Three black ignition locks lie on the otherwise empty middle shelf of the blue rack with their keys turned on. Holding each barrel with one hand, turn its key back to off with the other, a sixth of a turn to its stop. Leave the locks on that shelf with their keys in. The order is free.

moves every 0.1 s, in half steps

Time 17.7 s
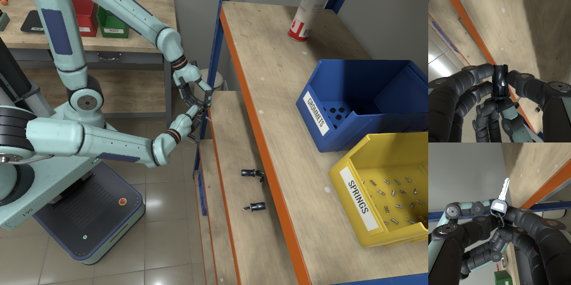C554 R511674410546521586484598485000t500489676i515510677m485510677e411609324 L515675422555580476577441476018t500521676i515483677m485479678e401575434

Rt500499500i500501500m500501500
R502500504
Ri500501500m500501500
R500500500t500500499i500501500m500501500
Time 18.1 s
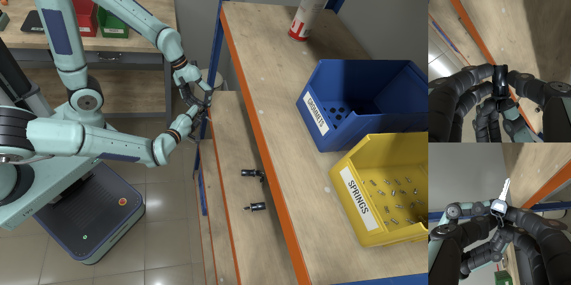C554 R511674410546521586484598485002t500487676i515512677m485511678e411609324 L515675422555580476577441476018t500521676i515483677m485480678e401575434

R489496485t500498500i500503501m500503500
R480492467t500493500i500508501m500508500 L497500497503506501500
R469490452503500503500t500488500i500512500m500511500 L496506495517522504500
R462490447504500505500t500487500i500514499m500512500 L497514493531540506500
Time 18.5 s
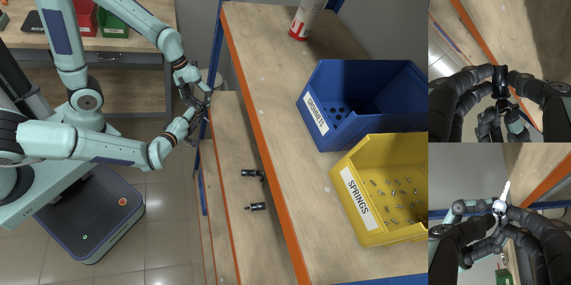C554 R508673405546520586483598486016t500480676i515521679m485518678e408607319 L515676421552582476576443469017t500521676i515483677m485479678e402575434

R460490447t500488500i500514499m500512500 L507520491539550510500
R461490454502500504500t500493500i500509500 L518520490540550511500
R465492463502500504500i500502500 L530518489537546510500
R468494466i500498500 L538518488534544509500
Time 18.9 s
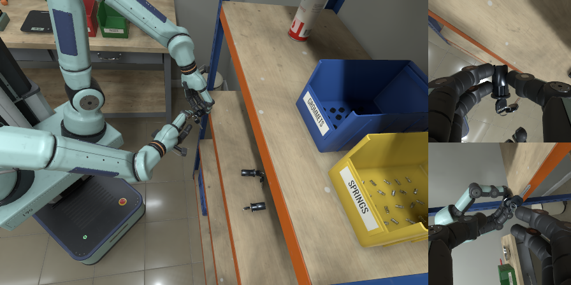C554 R500671394547520586480597488039t500469676i515532678m485529678e402602312 L518680420538591484562462431017t500521676i515483677m485479678e413576435

R471494473501500502500 L543516488533540510500
R476496480 L544514490531536511500
R478496483 L545516494526532511500
R480498489499498498500 L549522497524530511500
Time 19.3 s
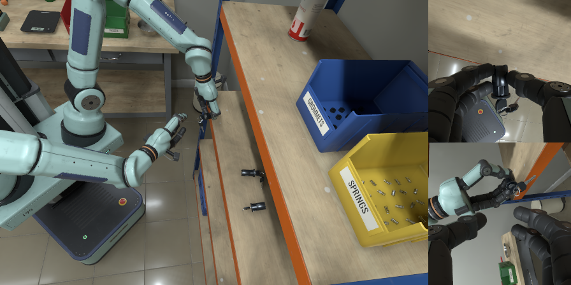C554 R494670389547520586480597489039t500469676i515530678m485530678e398599308 L526684418527596496542484411017t500521676i515483677m485479678e430581444

R482498493 L554526499524528511500
R487498499498498496500 L553534502519520514500e595554529
R489500505498498494500 L545542503511512515500e586552518
R492500508 L529536503503506512500
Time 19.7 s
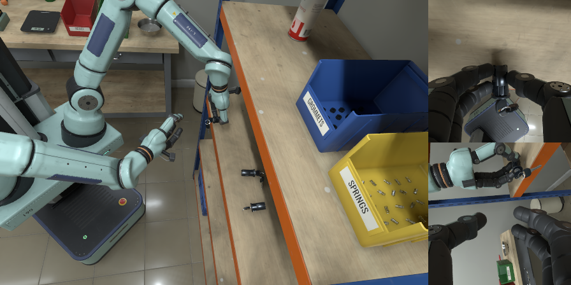C554 R491670389547520586483598487039t500469676i515530678m485530678e396598307 L537691418516599504528500404017t500521676i515483677m485479678e450592451

L517522504500502506500
R498500501497500499500 L507508501
Li500517493m500523490
L501508502
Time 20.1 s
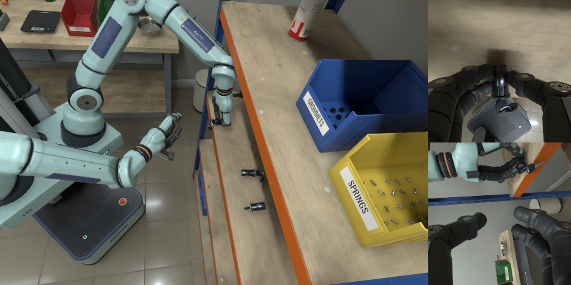C554 R491670389547520586484598486039t500469676i515530678m485530678e396597308 L539693419514599505528501404017t500521676i515483677m485479678e454595452

R501500502
hold
L500500500500500500500
hold
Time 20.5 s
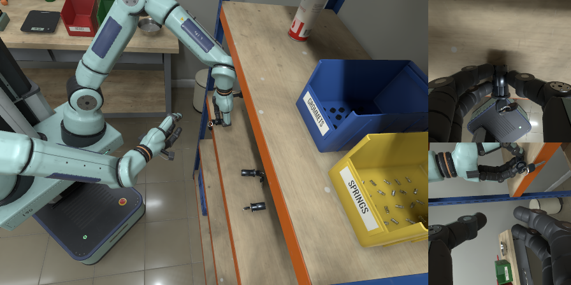C554 R491670389547520586484598486039t500469676i515530678m485530678e396597308 L539693419514599505527501404017t500521676i515483677m485479678e454595452

L500502500
hold
L500500500
hold
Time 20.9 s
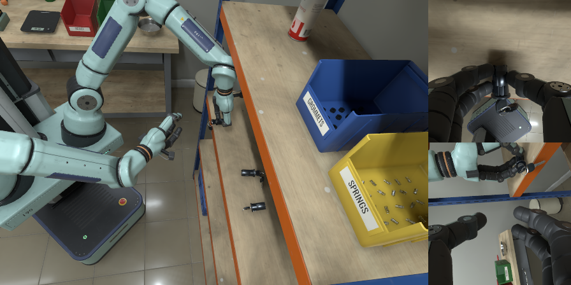C554 R491670389547520586484598486039t500469676i515530678m485530678e396597308 L539693419514599505527501404017t500521676i515483677m485479678e454595452

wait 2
Lt500478490i500514495m500520492
Lt500491496i500506498m500509497
Lt500501500i500500501m500500501
Li500499500m500499500
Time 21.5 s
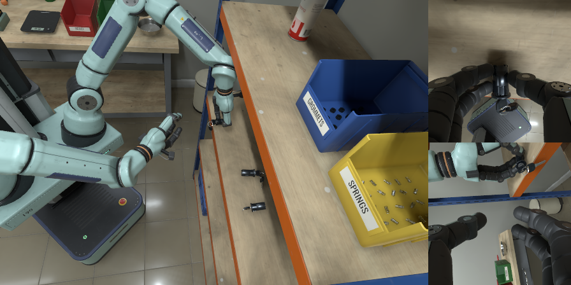C554 R491670389547520586484598486039t500469676i515530678m485530678e396597308 L539693419514599505527501404020t500523676i515482678m485478679e454595452

hold
Lt500500499i500499499m500499499
Lt500502500i500498500m500498500
Li500498500m500498500
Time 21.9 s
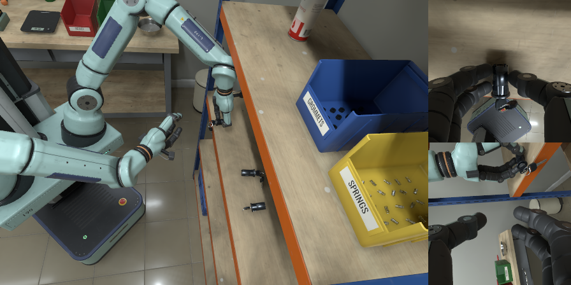C554 R491670389547520586484598486039t500469676i515530678m485530678e396597308 L539693419514599505527501404023t500525676i515480677m485477679e454595452

Lt500501500
hold
Li500499500
Li500498500
Lt500501500i500497500
Lt500505501i500493501m500496500
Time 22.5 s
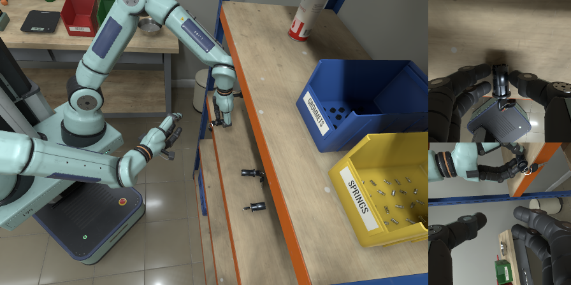C554 R491670389547520586484598486039t500469676i515530678m485530678e396597308 L539693419514599505527501404026t500525676i515478677m485475679e454595452

Lt500506501i500493501m500495500
hold
Lt500502500m500498499
hold
Li500499500
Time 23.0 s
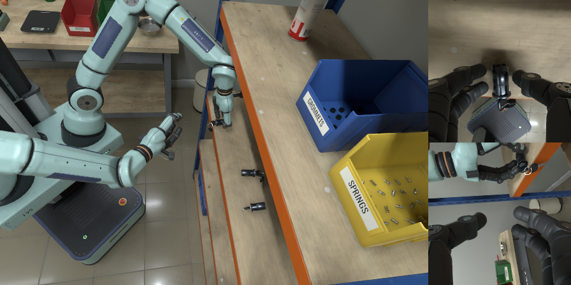C554 R491670389547520586484598486039t500469676i515530678m485530678e396597308 L539693419514599505527501404037t500531677i515471678m485471678e454595452

L491494499500500494500
R501500497 L480488500501500487500
R503498471495498493500 L471478497503500477500
R508496438489498483500 L468472492504500474500
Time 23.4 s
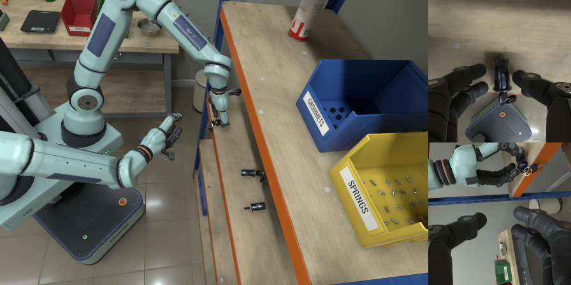C554 R491670388546521586485598485039t500469676i515530678m485530678e395597307 L536691419523597506527499404037t500531677i515471678m485471678e446590450

R513496412484498478500 L471476482506504478500
R514496405484498477500 L479482472506506484500
R516498404483498475500 L493488457504506490500
R517498406483498475500 L504492442502506495500
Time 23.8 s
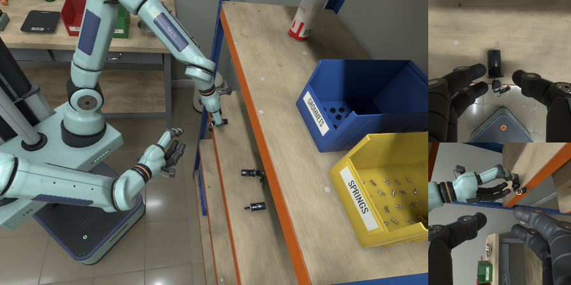C554 R495669369549522584503596473039t500469676i515530678m485530678e393598299 L532687413536593509524500403037t500531677i515470678m485471678e437584446

R515496407481496475500 L513494427503508497500
R516496404481496475500 L520496420504508498500
R516496404481498475500 L526496413504508498500
R514498405483498475500 L529496405502508499500
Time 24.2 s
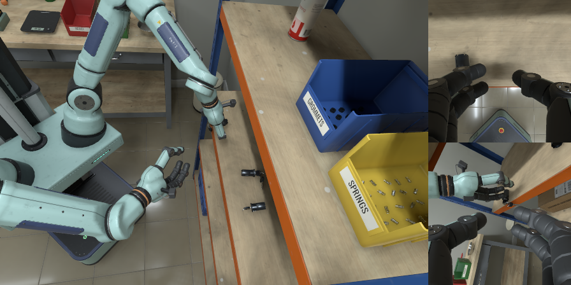C554 R498669349552524582520590461039t500469676i515530678m485530678e390600291 L537686397538592509519502402037t500531677i515470678m485471678e448589445

R514496409483498475500 L533498399500508500500e581544476
R515498411484498477500 L537498397500508500500e581548466
R514498416484498478500 L541500398500508500500e576548455
R513498423485498480500 L543500397500510500500e570548444
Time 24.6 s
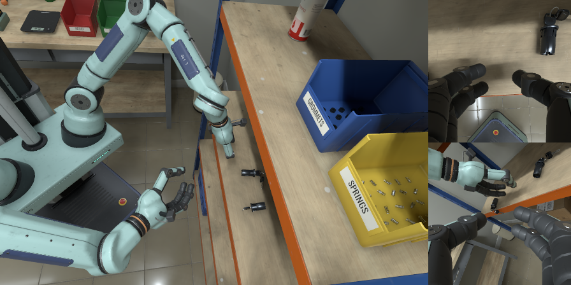C554 R502668330555525580536579451039t500469676i515530678m485530678e389603284 L545685376537592507513502401037t500531677i515470678m485471678e465599438

R509498449490498487500 L544500408498510501500e559544445
L540502425498510501500e549540451
L533504449496510502500
R499498503 L526504469496510502500
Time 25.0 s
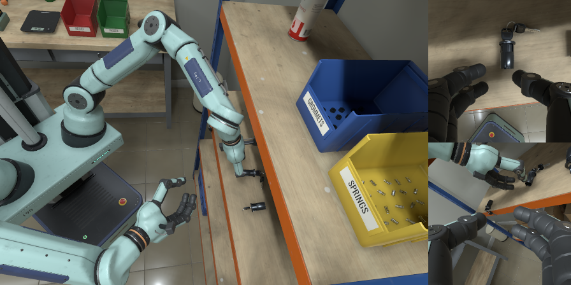C554 R503668323555525579541575448039t500469676i515530678m485530678e390605281 L553686359536593504506502400037t500531677i515470678m485471678e476607428

L516502487
hold
L500500500
hold
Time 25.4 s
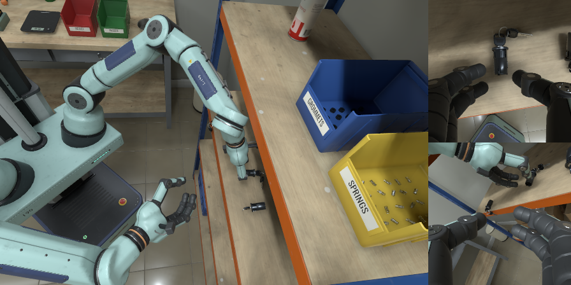C554 R503668323556525579541575448039t500469676i515530678m485530678e389605281 L555686358536593502503501400037t500531677i515470678m485471678e478609427

hold
L506502500500500504500t500499500i500501500
L513506499499500509500m500501500
L521514498498500512500
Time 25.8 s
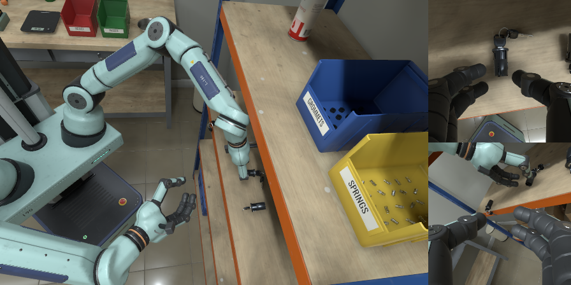C554 R503668323556525579541575448039t500469676i515530678m485530678e389605281 L556687358533594502504500400036t500530677i515471678m485471678e479610426

L525518498500500515500
L523520499499500518500
L519522499499500518500
L515522500500500515500
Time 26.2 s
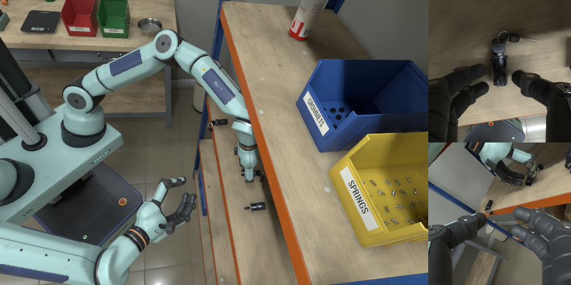C554 R503668323556525579541575448039t500469676i515530678m485530678e389605281 L561691357522598501503500400036t500530677i515471678m485472678e485618421

L511520500499500513500t500498500i500502500m500501500
L506516500499500509500t500495500i500505500m500504500
L503510501500500506500t500495500i500505500
L500506500t500495500i500505500m500504500
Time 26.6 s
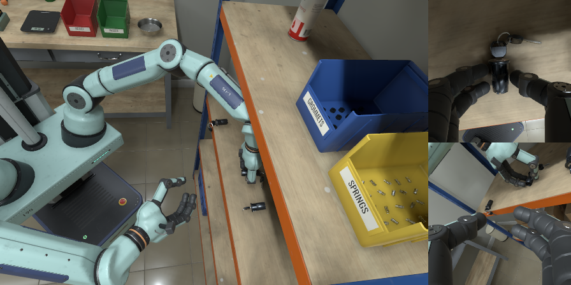C554 R503668323556525579541575448039t500469676i515530678m485530678e389605281 L562695357514599500503500400028t500526677i515475678m485474678e488622418

Lt500495500i500505500m500504500
L500502500t500495500i500505500m500504500
Lt500496499i500503499m500502500
Lt500486495i500511496m500510497
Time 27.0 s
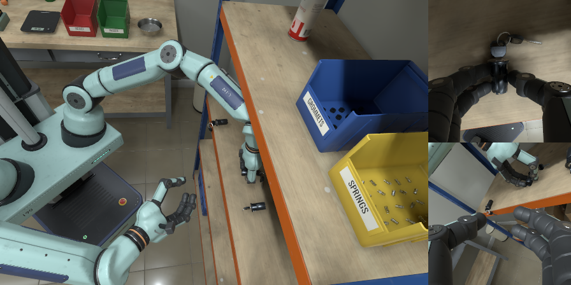C554 R503668323556525579541575448039t500469676i515530678m485530678e389605281 L562695357514599501503500400023t500523677i515478679m485476678e488622418

Lt500477489i500518492m500517493
Lt500474488i500521492m500520492
Lt500474488i500522492m500521492
hold
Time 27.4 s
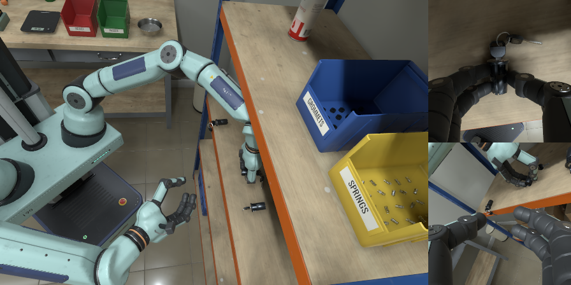C554 R503668323556525579541575448039t500469676i515530678m485530678e390605281 L562695357514599501503500400020t500521676i515479678m485477677e488623418

Rt500503500i500498500m500497500 L498496501
R500500500499500498500t500502500i500499500m500499500 L496490500499504498500
R501500502498500496500t500509498i500493499m500493499 L489482500501516491500
R502500504498500496500t500501500i500499500m500499500 L482478499504534483500
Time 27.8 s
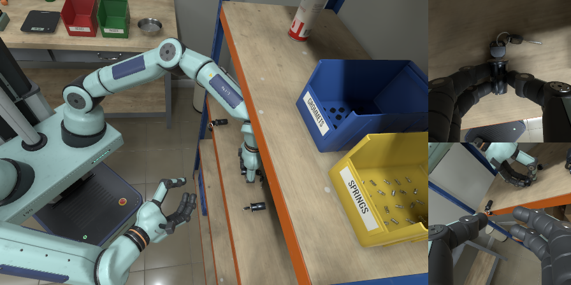C554 R503668323556524579542574448033t500472676i515528677m485528678e389605281 L561694357516599500499500400020t500521676i515479678m485478677e487620419

R503500503497500497500t500504499i500497499m500497499 L477476501505548476500e471460549
R506500504496500495500t500497501i500501501m500501501 L475480502506554474500e468460557
R507502506496500495500t500498501 L476482504506554474500
R507502506496500495500 L473484503505554476500
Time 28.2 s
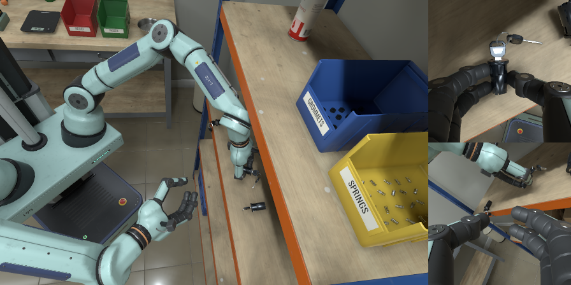C554 R504668324556525579544572446031t500473676i515527678m485526678e390605282 L557689357533594496463509407020t500521676i515479678m485478677e480612430

R509502505498500494500 L473486503505554476500
R509500507498500494500 L474488505505554476500
R511502506496502495500 L476488506505554476500e464474552
R512502508496502495500 L474488506506556478500e464478552
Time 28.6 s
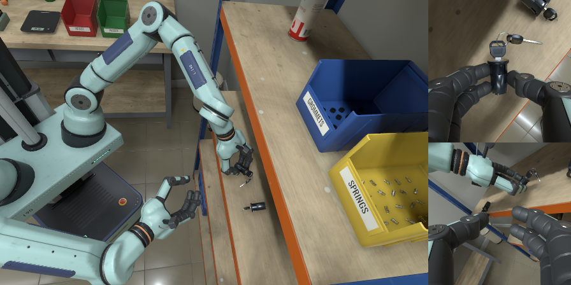C554 R506668326557524578547569444032t500472676i515527678m485527678e391606282 L552687358546588484433522429020t500521676i515479678m485478677e471605440

R513502510496500495500 L474488506506556478500e462480549
R513502510498500494500 L476488504506554478500e463482546
R515502511498500494500 L476488504504554479500
R516504513496500495500 L476488506504556479500
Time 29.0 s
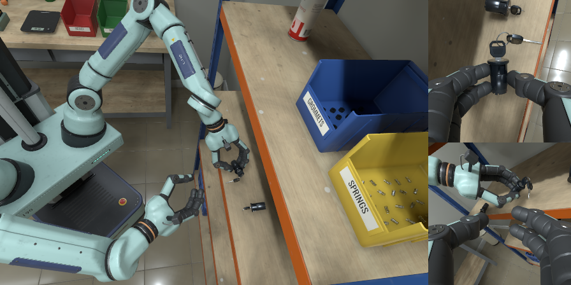C554 R509669328558524578549566443032t500472676i515527678m485527678e393607283 L547684358550581469416537462020t500521676i515479678m485478677e463601450

R519504514496500495500 L477490508507556480500
R520502516 L476488506507556480500e485514552
R524504516498500496500 L477486503507556480500e495530561
R527506519496500495500 L480486504506554482500e506542565
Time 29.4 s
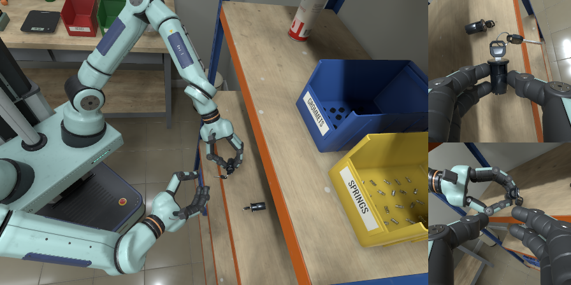C554 R514670331559524577551563442032t500472676i515527678m485527678e396609284 L541681359546576453414552499020t500521676i515479678m485478677e459603460

R530506520 L483482505506550482500e516552563
R530504520498502496500 L486482504506546484500e520556557
R527506519 L488484503506540489500e520550542
R523504514 L491488499503530492500e515538526
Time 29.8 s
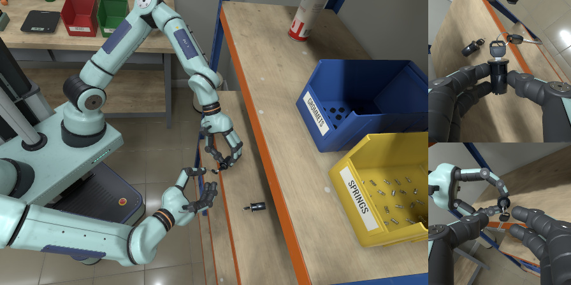C554 R520671335560524577553561440032t500472676i515527678m485527678e401611287 L538678359537573443425560529020t500521676i515479678m485478677e462613471

R515504511 L495490498502518495500e511524515
hold
L500498500500502500500
hold
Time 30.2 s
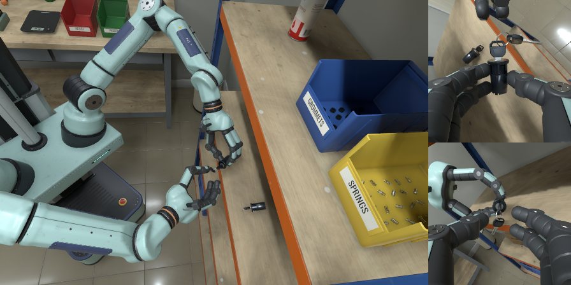C554 R522672337560524577552561440032t500472676i515527678m485527678e402613288 L537676359534573441429561536020t500521676i515479678m485478677e464616473

hold
R508502508503500501500t500501500i500499500m500499500
R514506518505502502500t500502499i500498499m500498499
R521512530509504505500t500501500i500499500m500499500
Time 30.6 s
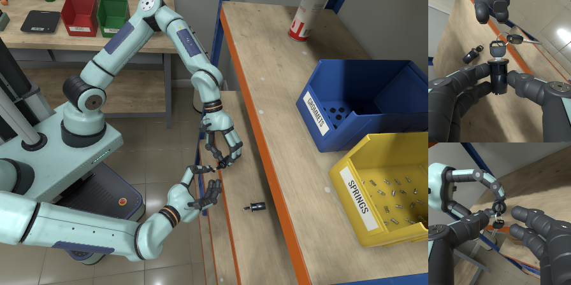C554 R523672338560523577552562441031t500473676i515526678m485526678e404614288 L537676359533573440429561535020t500521676i515479678m485478677e464616473

R526514537509504505500
R526512537509504505500
R524510531509504505500i500499500m500499500
R518506523t500504500i500495500m500495500
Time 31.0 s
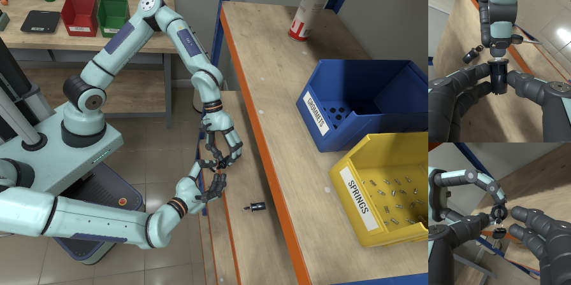C554 R529675346561520577547568444030t500473676i515526678m485526678e408617291 L537676359533573441429561535020t500521676i515479678m485478677e464616473

R513502514504502500500
R507500506t500501500i500499500m500499500
Rt500505499i500496499m500496499
Rt500501500i500499500m500499500
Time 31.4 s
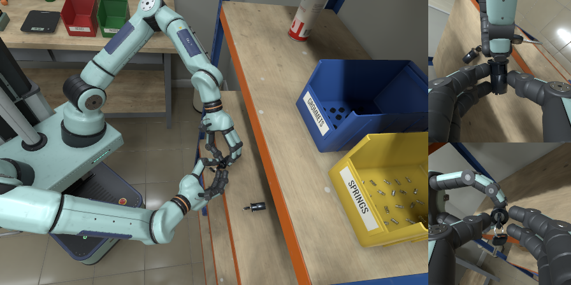C554 R530675348562519576547569445021t500478676i515521678m485521678e410619292 L537676359533573441429561535020t500521676i515479678m485478677e464616473

Rt500502499i500498499m500498499
Rt500509497i500492498m500492498
Rt500502501i500498501m500498501
Rt500501502i500498501m500497501
Rt500500502i500498501m500497501
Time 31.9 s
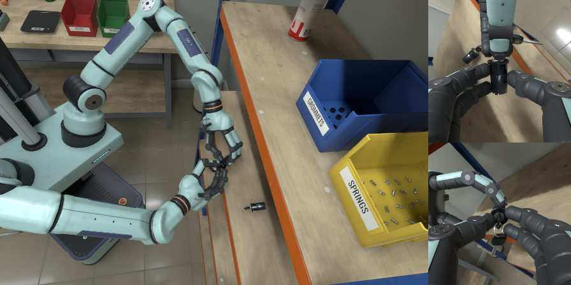C554 R530675348562519576547569445013t500482676i515518678m485517678e410619292 L537676359533573440429561535020t500521676i515479678m485478677e464616473

Rt500504500i500496500m500495500
Rt500505500i500495500m500495500
Rt500505500i500495500m500495500
Rt500499500i500495500m500494500
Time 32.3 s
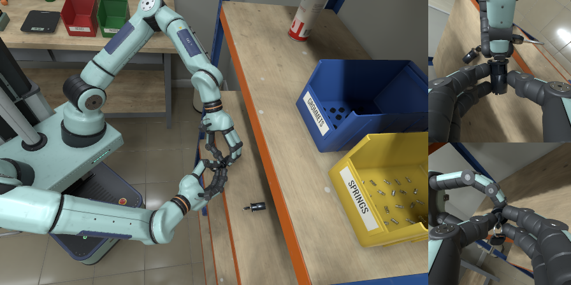C554 R530675348562519576547569445005t500486677i515513678m485513679e410619292 L537676359533573440429561535020t500521676i515479678m485478677e464616473

Rt500499500i500495500m500499500 Lt500476489i500522490
Rt500506498i500497499m500496498
Rt500518493i500491496m500490495
Rt500526487i500484492m500482491
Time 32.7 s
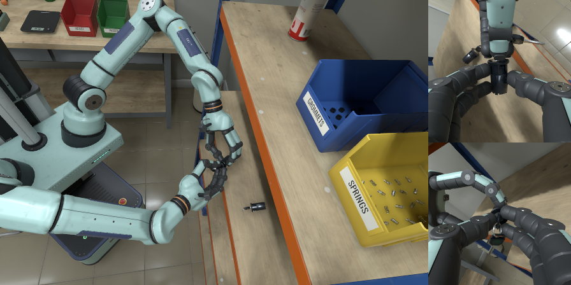C554 R530675348562519576547569445001t500487676i515510678m485510678e410619292 L537676359533573440429561535020t500521676i515479678m485478677e464616473

Rt500526486i500481490m500480490
Ri500480490
Rm500481491 L500498500
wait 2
R497498499 Lt500487495i500511496m500510496
R496498502 Lt500499500i500501500m500501500
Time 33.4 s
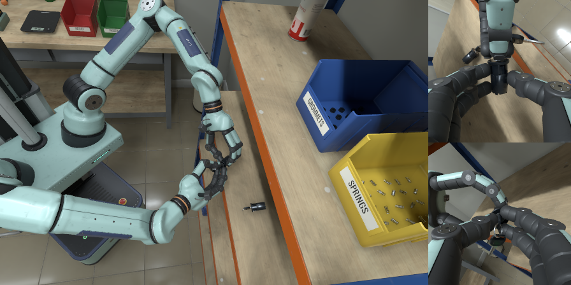C554 R530675348562519576547569445000t500488676i515510678m485509677e410619292 L537677359533573441429561536020t500521676i515479678m485478677e464616473

Lt500501500i500499500m500499500
R498498501502500504500
R498498501513504516500 Lt500500499i500499500m500499500
R498498501526508530500 Li500499500m500499500
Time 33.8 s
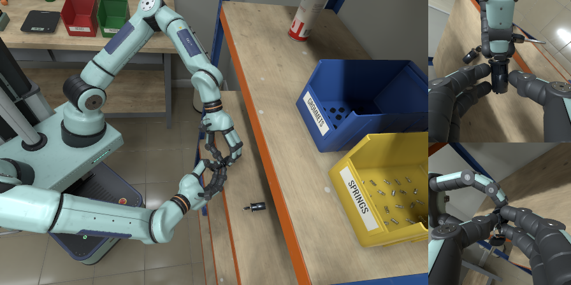C554 R530675348562519576543573447000t500488676i515510678m485509677e410618293 L537676359533573440429561535025t500524676i515477678m485476678e464616473

R498498501537512545500e503492518 Lt500504500i500495500m500495500
R500498500545514555500 Lt500505500i500495500
R499496503551514559500 Lt500506500m500497500
R500498500552516561500 Li500498500
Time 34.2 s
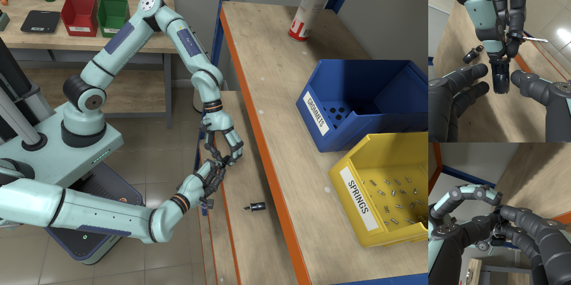C554 R530675348562519576506595471000t500488676i515510678m485509677e410617296 L537676359533573440429561535034t500529676i515473678m485472678e464616473

R500498500548514556500 Lt500501500
R500498500541512550500
R500498500535510542500
R500498500527510534500
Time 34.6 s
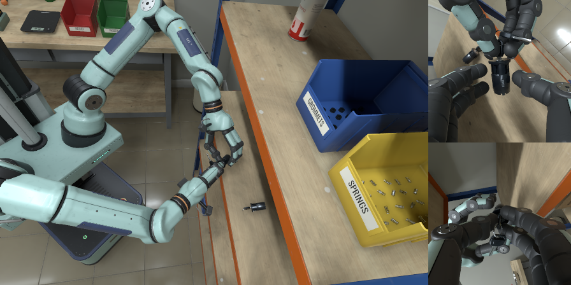C554 R530674348561520577469595501000t500488676i515510678m485509677e411616298 L537676359533573440429561535035t500530676i515472678m485472678e464616473

R500500500517506519500
hold
R499500498t500520490i500484492m500486494
Rt500517492i500486493m500488495
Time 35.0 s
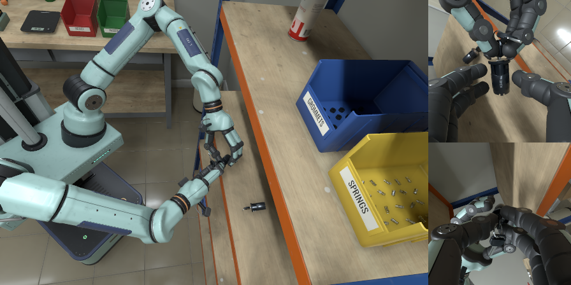C554 R530675348562519576461591509000t500488676i515510678m485509677e411616299 L537676359533573440429561535035t500530676i515472678m485472678e464616473

hold
hold
L498498501504500505500t500499500i500502500m500501500
L495494504508500508500t500496500i500505500m500504500
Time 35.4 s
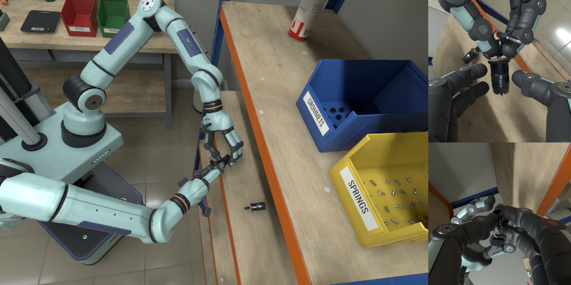C554 R530674348562519576461592509000t500488676i515510677m485509677e411616299 L537676359533574441429560536035t500530676i515472678m485472678e464616473

L495492504508500508500i500505500
L497494503507500506500t500496500i500505500m500504500
L498498501t500496500i500505500m500504500
L499500498503500501500t500496501i500506500m500504501
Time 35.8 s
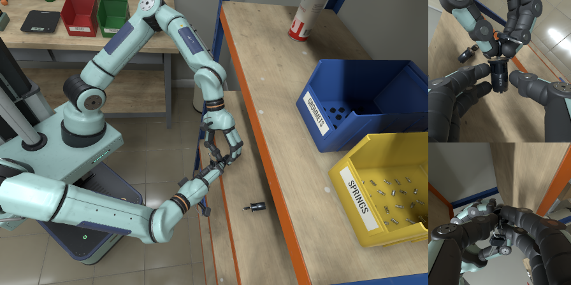C554 R530674348562519576461592509000t500488676i515510677m485509677e411616299 L537675360529578444426555539025t500525676i515478678m485477678e464615470

Lt500496500i500501499m500504500
R500500500499500498500 Lt500501500i500500499m500505500
R500500500490496487500 Lt500495498i500506498m500504498
R500500500480492474500 Lt500484494i500515496m500511496
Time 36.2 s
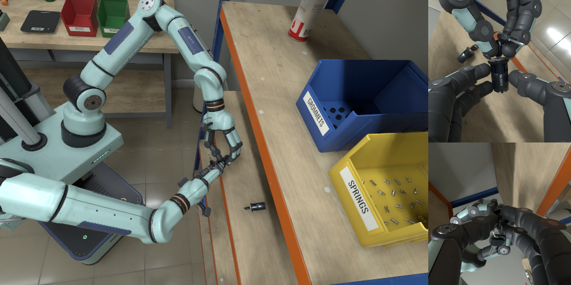C554 R530675348562519576464593506000t500488676i515510677m485509677e411616298 L536675360529578445426555539023t500525677i515478678m485480678e464614470

R500498500467486458500 L500500500t500474489i500521493m500517493
R501500502458482446500t500518491i500484493m500487495e504510494 Lt500473488i500522492m500519493
R503500501453482440500t500521490i500482492m500485494 Lm500520492
R503500501452482438500t500523488i500480490m500483492
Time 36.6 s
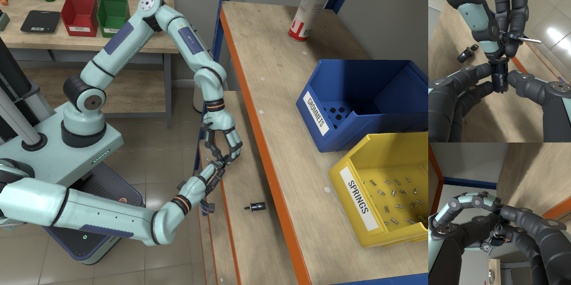C554 R530675348560519578500597477000t500488676i515511677m485509678e411618296 L537675360529578445426555539019t500522676i515480678m485481678e464614470

R500498500452480438500t500521490i500482492m500485494
R500498500453480440500t500523488i500480490m500483492
R503500501457482444500t500524487i500479490m500482492
R503500501463484453500
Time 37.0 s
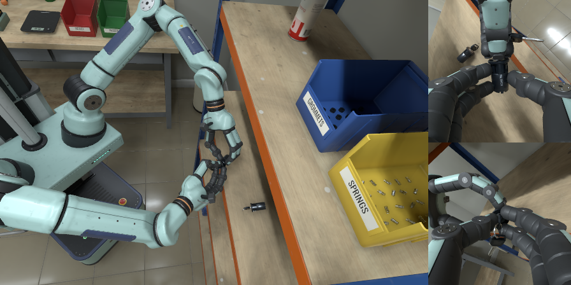C554 R530675348557519580544575450000t500489676i515510677m485509677e412621293 L537675360529578445426555539019t500522676i515480678m485481678e464614470

R501500502471488462500
R501500502479492472500
R501500502489496485500
hold
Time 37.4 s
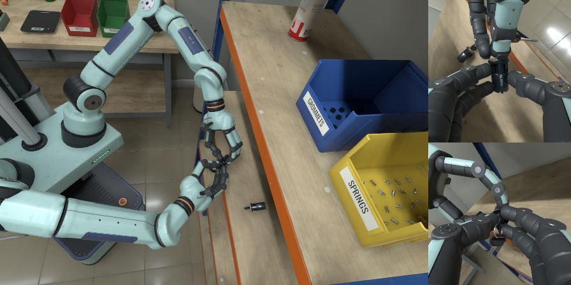C554 R530675348556520580562555444000t500489676i515510677m485509677e412622292 L537676360529578445426555539019t500522676i515480678m485481678e464614470

hold
R502500504500500500500t500518491i500484493m500487494
Rt500506497i500494498m500495498
R502500506t500499500i500501500m500501500
hold
Ri500501500m500501500
